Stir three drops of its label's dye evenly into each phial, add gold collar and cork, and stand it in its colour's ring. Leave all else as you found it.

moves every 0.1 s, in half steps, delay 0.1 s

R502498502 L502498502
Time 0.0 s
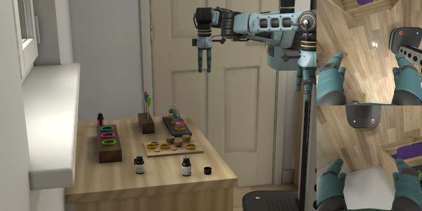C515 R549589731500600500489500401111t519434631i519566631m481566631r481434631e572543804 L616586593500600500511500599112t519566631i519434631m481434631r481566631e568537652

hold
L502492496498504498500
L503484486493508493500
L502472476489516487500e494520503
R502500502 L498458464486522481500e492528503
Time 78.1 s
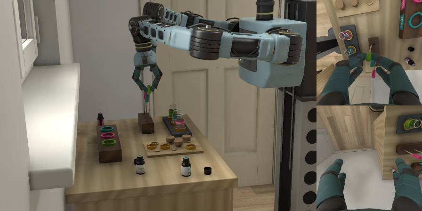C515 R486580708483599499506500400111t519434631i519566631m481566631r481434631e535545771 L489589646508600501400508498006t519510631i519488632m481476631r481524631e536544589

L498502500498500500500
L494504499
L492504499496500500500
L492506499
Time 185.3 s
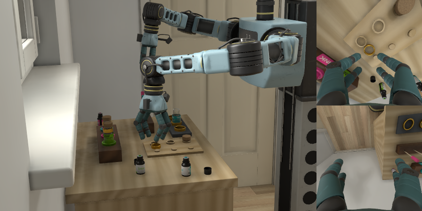C515 R486580708483599499506500400111t519434631i519566631m481566631r481434631e535545771 L492617590495599491585500448036t519525631i519474631m481474631r481525631e558551553

L502550500
L502542500
L502526500
hold
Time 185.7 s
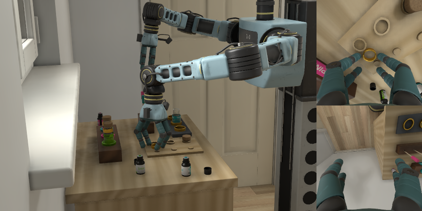C515 R486580708483599499506500400111t519434631i519566631m481566631r481434631e535545771 L492624590495599491586500449036t519525631i519474631m481474631r481525631e558553554

hold
hold
Lt500495500i500504500m500505500r500496500
hold
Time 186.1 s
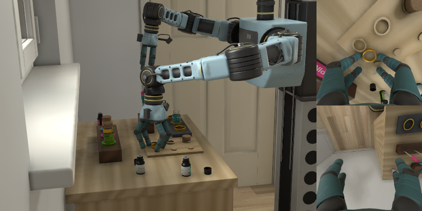C515 R486580708483599499506500400111t519434631i519566631m481566631r481434631e535545771 L492624590495599491586500449036t519525631i519474631m481475631r481525631e558554554

Lm500505500r500496500
Lt500494500i500505500m500505500r500501500
Li500505500m500504500
Lt500494499
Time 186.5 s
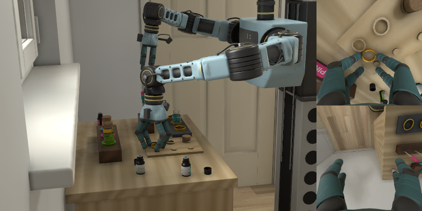C515 R486580708483599499506500400111t519434631i519566631m481566631r481434631e535545771 L492624590496600491586499449031t519524632i519477631m481481631r481524631e558554554

Lt500493499i500505500
Li500505500
Lt500495499i500505499m500505499r500495499
Lt500489496i500514495m500514495r500485496
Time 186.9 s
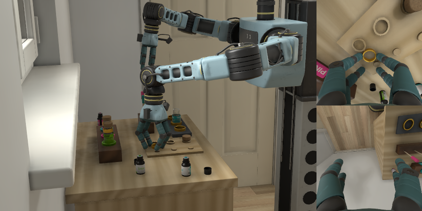C515 R486580708483599499506500400111t519434631i519566631m481566631r481434631e535545771 L492624590495600491586500449028t519523632i519479631m481483631r481524631e558554554

Lt500483494i500523491m500522490r500477492
Lt500484494i500525490m500520490r500475491
Lm500512494
Lm500504498r500487494
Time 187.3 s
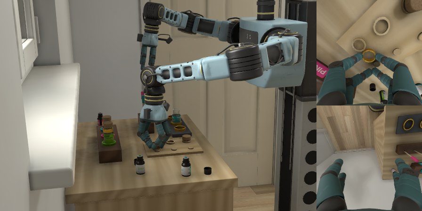C515 R486580708483599499506500400111t519434631i519566631m481566631r481434631e535545771 L492625590495599491586500449025t519520630i519480630m481500624r481511627e558554554

hold
hold
L504486502
L505468510498500502500
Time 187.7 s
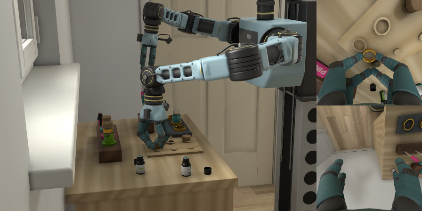C515 R486580708483599499506500400111t519434631i519566631m481566631r481434631e535545771 L492624590495599491586500449025t519520630i519479631m481500624r481511627e558554554

L514448535496502502500
L525440566494504505500e485470514
L536442599490506505500
L542450620489506507500
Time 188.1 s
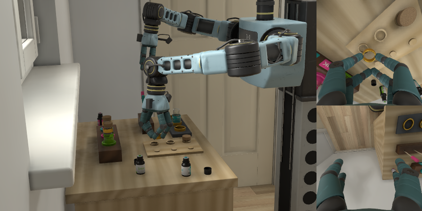C515 R486580708483599499506500400111t519434631i519566631m481566631r481434631e535545771 L495615599492599488585500447025t519520630i519479631m481500624r481511627e556549555

L545456632487506507500
L548458636487508507500
L548458638487508509500e438470585
L548456636489508509500e441468594
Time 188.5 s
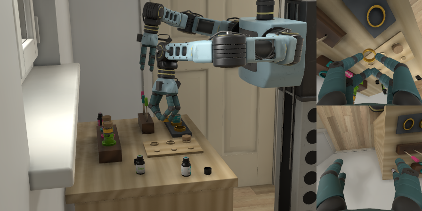C515 R486580708483599499506500400111t519434631i519566631m481566631r481434631e535545771 L502609619488597481583500444025t519520630i519479631m481500624r481511627e549547563

L547460626491506507500e447472598
L541466610492506505500e459478589
L533474587494504505500
L524480562
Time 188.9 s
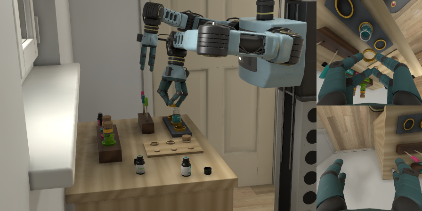C515 R486580708483599499506500400111t519434631i519566631m481566631r481434631e535545771 L509602642482595475581500441025t519520630i519479631m481500624r481511627e539541582

L514488535
L507494513
hold
hold
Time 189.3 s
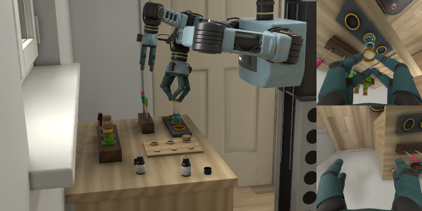C515 R486580708483599499506500400111t519434631i519566631m481566631r481434631e535545771 L511600647482595475581500441025t519520630i519479631m481500624r481511627e537540586

hold
hold
hold
hold
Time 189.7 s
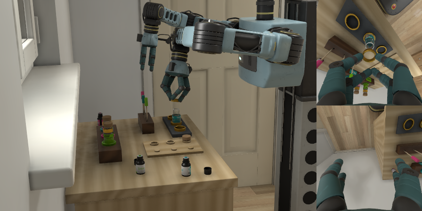C515 R486580708483599499506500400111t519434631i519566631m481566631r481434631e535545771 L511600647482595475581500441025t519520630i519479631m481500624r481511627e537540586

L502500496
hold
hold
hold
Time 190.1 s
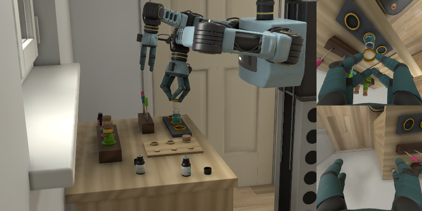C515 R486580708483599499506500400111t519434631i519566631m481566631r481434631e535545771 L511600646482595475581500441025t519520630i519479631m481500624r481511627e537540586

L506516501500500502500
L509534505500502504500
L511540505501502506500
L506534503
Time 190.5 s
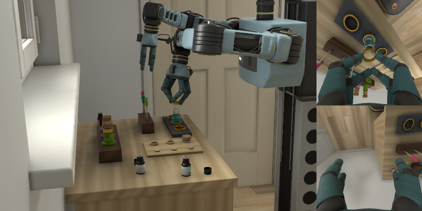C515 R486580708483599499506500400111t519434631i519566631m481566631r481434631e535545771 L511604647480595475580501440025t519520630i519479631m481500624r481511627e537541586

L502522498
L499514494502500498500
L497508492506500495500
L497506492510500495500
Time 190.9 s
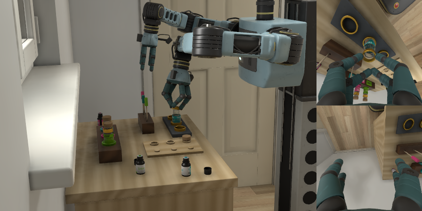C515 R486580708483599499506500400111t519434631i519566631m481566631r481434631e535545771 L511608647480595476580502440025t519520630i519479631m481500624r481511627e537543586

L499504494511500493500
L499506494513500491500
L502508496515500490500
L500510496515500488500
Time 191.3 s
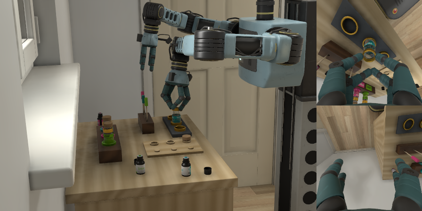C515 R486580708483599499506500400111t519434631i519566631m481566631r481434631e535545771 L511609646484597482580502440025t519520630i519479631m481500624r481511627e538545583

L502516496515500490500
L502522498513500491500
L502518498
hold
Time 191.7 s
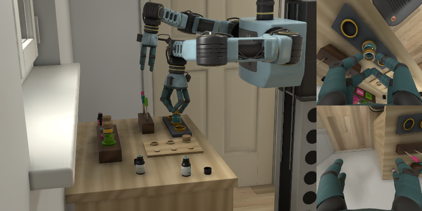C515 R486580708483599499506500400111t519434631i519566631m481566631r481434631e535545771 L511612646490599491580503440025t519520630i519479631m481500624r481511627e539548579

hold
hold
Lt500493498i500513496m500503499r500495498
Lt501500500i500501500m500499500r500499500
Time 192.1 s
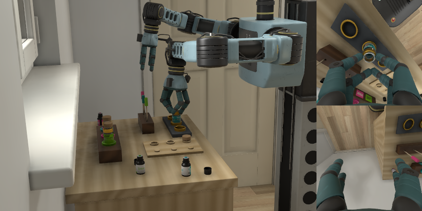C515 R486580708483599499506500400111t519434631i519566631m481566631r481434631e535545771 L511613646490599491580503441025t519520630i519479631m481500624r481511627e539549578

Lt500502500i500498500m500498500r500502500
Lt500504500i500496500m500496500r500504500
Lt499509500i500491500m500483503r500511501
Lt500509500i500491500m500479505r500513502
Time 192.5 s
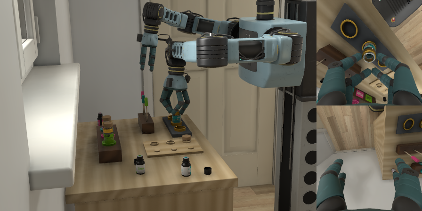C515 R486580708483599499506500400111t519434631i519566631m481566631r481434631e535545771 L511613646490599491580503441034t519525631i519475631m481494625r481515628e539549578

Lt500504500i500496500m500480505r500512502
Lm500486504r500508502
Lm500491502r500505501
Lr500503501
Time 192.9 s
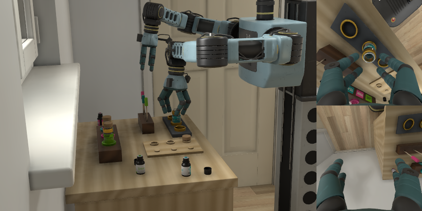C515 R486580708483599499506500400111t519434631i519566631m481566631r481434631e535545771 L511613646490599491580503440043t519529631i519470631m481474631r481527630e539549578

L502488500
L502470498
L505458485498500500500
L509458465496500502500m500499500e514470479
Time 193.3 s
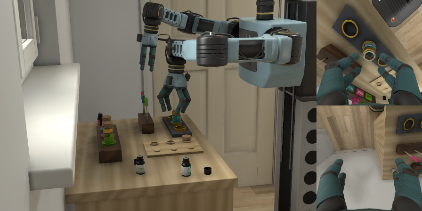C515 R486580708483599499506500400111t519434631i519566631m481566631r481434631e535545771 L511609646490599491580502440043t519529631i519471631m481472631r481528631e539548578

L514474434490500505500e526476455
L518498402485500510500e538484438
L522516377481500512500
L525526363477500512500
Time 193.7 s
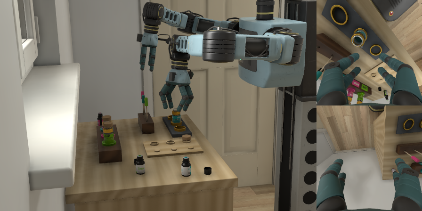C515 R486580708483599499506500400111t519434631i519566631m481566631r481434631e535545771 L513607634487598486580502440043t519529631i519471631m481471631r481528631e543544572

L525528363477500512500
L524528373479498512500
L520524394483498510500
L516518418
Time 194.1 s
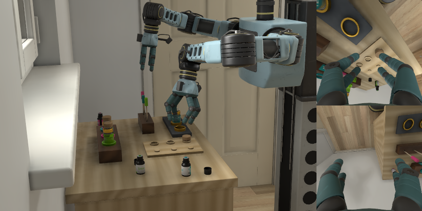C515 R486580708483599499506500400111t519434631i519566631m481566631r481434631e535545771 L516611611479594474580501440043t519529631i519471631m481471631r481529631e554546557

L511512447492500503500
L507506473
hold
hold
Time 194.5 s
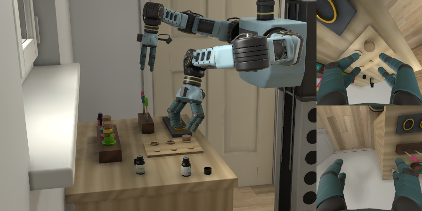C515 R486580708483599499506500400111t519434631i519566631m481566631r481434631e535545771 L518613602477593470580500440043t519529631i519471631m481471631r481529631e562547551

hold
hold
hold
hold
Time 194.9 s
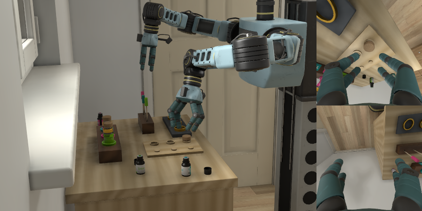C515 R486580708483599499506500400111t519434631i519566631m481566631r481434631e535545771 L518613602478593470580500440043t519529631i519471631m481471631r481529631e562547551

hold
hold
L500516502e493500507
L502534504
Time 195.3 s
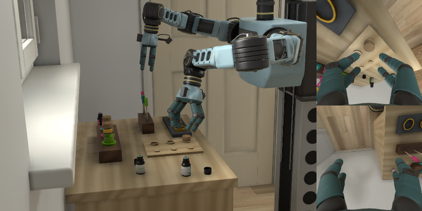C515 R486580708483599499506500400111t519434631i519566631m481566631r481434631e535545771 L518613602478593470580500440043t519529631i519471631m481471631r481529631e562547551

L502544502
L502544502
L502530500
hold
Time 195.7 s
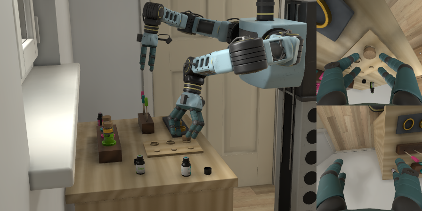C515 R486580708483599499506500400111t519434631i519566631m481566631r481434631e535545771 L518621603478593470580500440043t519529631i519471631m481471631r481529631e560550552

hold
hold
Lt500495500i500506500m500505500r500494500
Lt500489500i500512500m500511500r500488500
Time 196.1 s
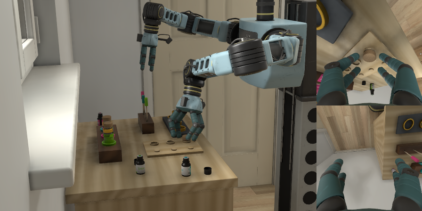C515 R486580708483599499506500400111t519434631i519566631m481566631r481434631e535545771 L518622603478593470580500440042t519529631i519471631m481471631r481528631e560550552

Lt500489500i500512500m500511500r500488500
Lt500498500i500504499m500504500r500496499
Lt500489496i500519493m500518494r500482493
Lt500478489i500535481m500532483r500469482
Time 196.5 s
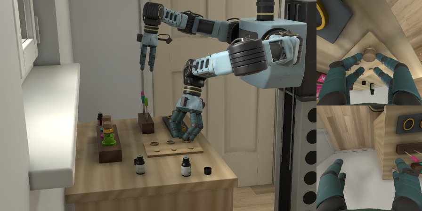C515 R486580708483599499506500400111t519434631i519566631m481566631r481434631e535545771 L518622603478593470580500440027t519521631i519479631m481481631r481518631e560550552

Lt500471484i500542473m500538474r500462474
Lt500472485m500526481r500474481
Lt500471486i500543472m500526481r500474482
Li500544471
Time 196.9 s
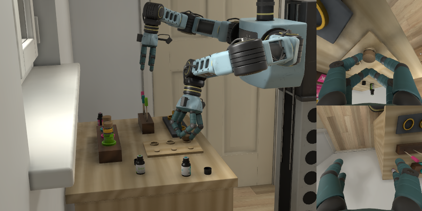C515 R486580708483599499506500400111t519434631i519566631m481566631r481434631e535545771 L518622603478593470580500440022t519518629i519480631m481495625r481504625e560550552

Lt500477490i500538478m500520487r500480488
Lt500482494i500530486m500513494r500487494
Lt500487497i500523491m500506498r500494498
L502490500t500487496m500507497
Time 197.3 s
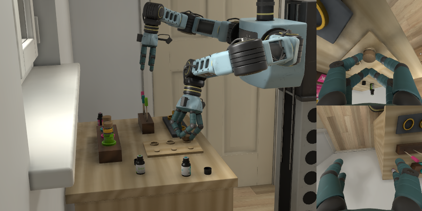C515 R486580708483599499506500400111t519434631i519566631m481566631r481434631e535545771 L518622603478593470580500440023t519519630i519480631m481494626r481505626e560550552

L502472500
L499452514504500498500
L494438537506500495500
L487436568511500491500
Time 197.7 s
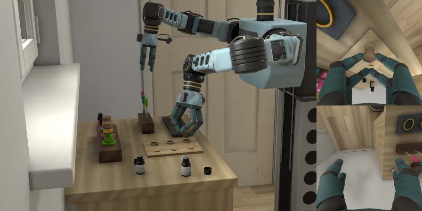C515 R486580708483599499506500400111t519434631i519566631m481566631r481434631e535545771 L518617604478593471580500440023t519520630i519480631m481493627r481505626e561548552

L482444598515498488500t500483494i500527488m500512494r500489494e439474558
L478452621517498486500t500480492i500531485m500516491r500485491e429478573
L475456633519500486500t500477490i500535481m500520488r500481488e426482588
L477460631519500488500t500474488i500539477m500523485r500478485
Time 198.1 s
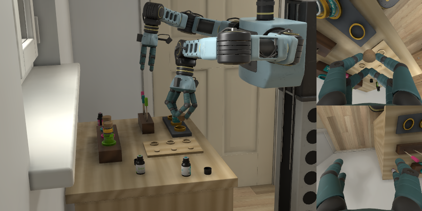C515 R486580708483599499506500400111t519434631i519566631m481566631r481434631e535545771 L514607621485596478581499441023t519519630i519480631m481494627r481505626e552544560

L480464619517500490500t500472485i500542473m500526481r500475481
L486472598513500493500t500471485i500543471m500527480r500473480
L489480573510502495500
L493488547r500474480
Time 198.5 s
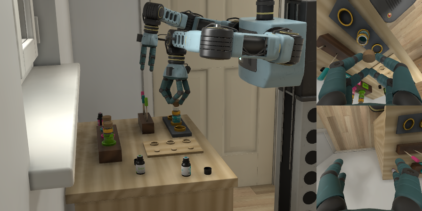C515 R486580708483599499506500400111t519434631i519566631m481566631r481434631e535545771 L511601642492599487581499441022t519518630i519480631m481494627r481504626e541543577

L496492524
Lt499477489i500538478m500521486r500480486
Lt499482493i500530485m500514492r500487493
Lt500487496i500523490m500507496r500494497
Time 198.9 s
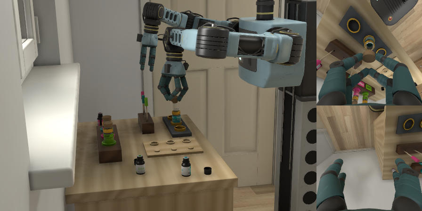C515 R486580708483599499506500400111t519434631i519566631m481566631r481434631e535545771 L510600645492599488580500440022t518518630i519480631m481494627r481504626e539543579

Lt500487496
L502500498
hold
hold
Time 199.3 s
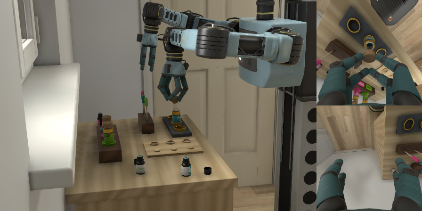C515 R486580708483599499506500400111t519434631i519566631m481566631r481434631e535545771 L510600645492599489580500440023t519519631i519480631m481493627r481505626e539543579

L502500496
hold
hold
hold
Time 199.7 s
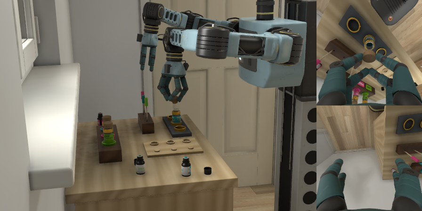C515 R486580708483599499506500400111t519434631i519566631m481566631r481434631e535545771 L510600645492599489580500440023t519519631i519480631m481493627r481505626e539543579

hold
L506516503
L511530507
L511536509
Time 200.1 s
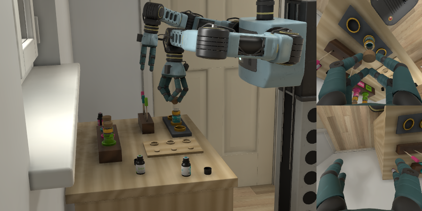C515 R486580708483599499506500400111t519434631i519566631m481566631r481434631e535545771 L510602645492599489580500440023t519519631i519480631m481493627r481505626e539543579

L507528505500498502500
L502518500498498502500
L499510494496500504500
L499504494494500505500
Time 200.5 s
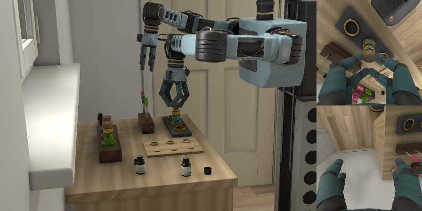C515 R486580708483599499506500400111t519434631i519566631m481566631r481434631e535545771 L511606646491599488581500441023t519519631i519480631m481493627r481505626e539545580

L502502498491500507500
L504500502489500509500
L504500504487500511500e493482527
L507500505485500512500
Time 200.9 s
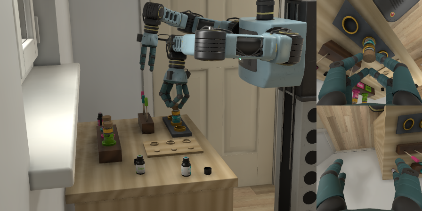C515 R486580708483599499506500400111t519434631i519566631m481566631r481434631e535545771 L511607646487598482581500441023t519519631i519480631m481493627r481505626e538545582

L507502505483500512500
L507502505483500512500
L507504505483500512500
L506502503489500509500
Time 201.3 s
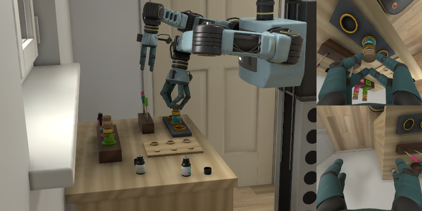C515 R486580708483599499506500400111t519434631i519566631m481566631r481434631e535545771 L511608647480594472581500441023t519519631i519480631m481493627r481505626e536542588

hold
hold
hold
Lt500489496i500518493m500506497r500495497
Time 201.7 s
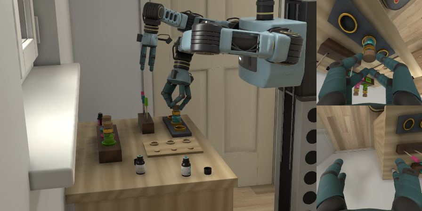C515 R486580708483599499506500400111t519434631i519566631m481566631r481434631e535545771 L511608647477592469581500441023t519519631i519480631m481493627r481505626e536541590

Lt500496499i500506498m500502499r500498499
Lt500501500i500499500m500499500r500501500
Lt500503500i500497500m500497500r500503500
Lt500505500i500496500m500495500r500505500
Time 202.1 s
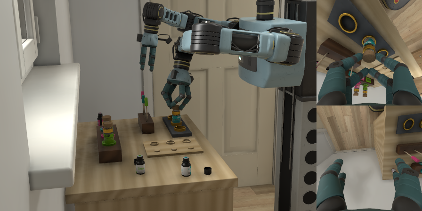C515 R486580708483599499506500400111t519434631i519566631m481566631r481434631e535545771 L511608647478593469581500441026t519521631i519478631m481492627r481506627e536541590

Lt500511500i500490500m500484503r500517503
Lt500508500i500493500m500483503r500518504
Lt500503500i500496500m500485503r500516503
Lr500510502
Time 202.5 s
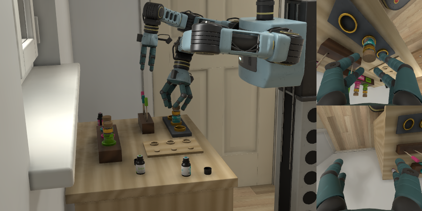C515 R486580708483599499506500400111t519434631i519566631m481566631r481434631e535545771 L511608647478593469581500441043t519530631i519471631m481476630r481523630e536541590

Lm500495501
Lr500503501
hold
L502498500
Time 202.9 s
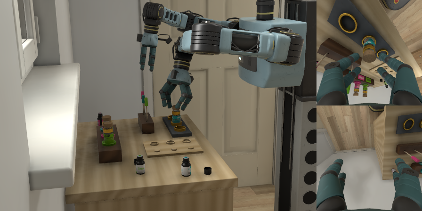C515 R486580708483599499506500400111t519434631i519566631m481566631r481434631e535545771 L511608647478593469581500441042t519529631i519471631m481472631r481528631e536541590

Lr500501500
L502496500
L502484498
L505472493
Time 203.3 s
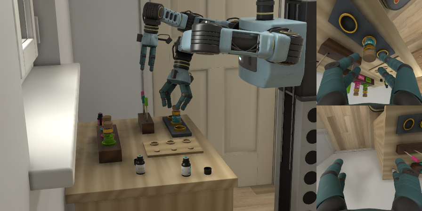C515 R486580708483599499506500400111t519434631i519566631m481566631r481434631e535545771 L511607647478593469581500441042t519529631i519471631m481472631r481529631e536541590

L517470484
L530478475
L534492475
L530506477500500498500
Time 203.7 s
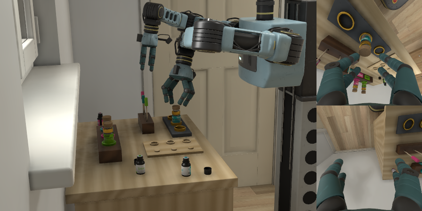C515 R486580708483599499506500400111t519434631i519566631m481566631r481434631e535545771 L514603645477593470581500441042t519529631i519471631m481472631r481529631e537539587

L519516486
L507522491
L503526494
L501530494
